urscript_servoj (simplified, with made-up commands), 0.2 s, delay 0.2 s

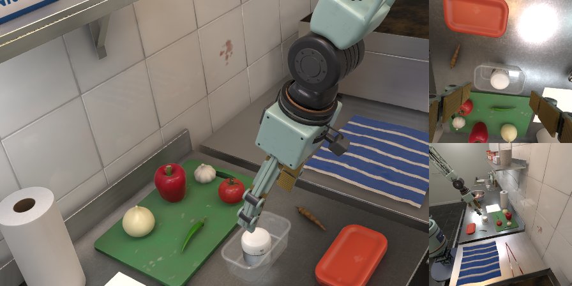R joints -3 18 135 4 7 -2, 647 35 175, 35 3 -94, -2 100 2, 125. Torso joints 155. Camera 209 630 801, 57 -61 -55, -78 -61 -12
servoj([-0.0517, 0.3128, 2.3487, 0.0772, 0.1228, -0.0353])
rq_move(74)
set_torso([0.155])

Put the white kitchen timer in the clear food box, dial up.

halt
